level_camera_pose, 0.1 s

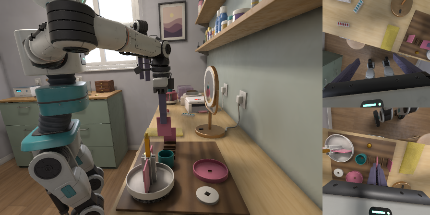R -2 211 613, 0 100 1, 9 -1 100, 3. L -95 70 928, 0 100 0, 33 0 -95, 128. Base. Camera 361, -1 25 97, 100 5 0
R500553403500600501509499600003 L476518482500600500533500405128 B500500500

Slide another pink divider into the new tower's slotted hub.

R494549393500600501509500600003 L476517482500600500533500405128
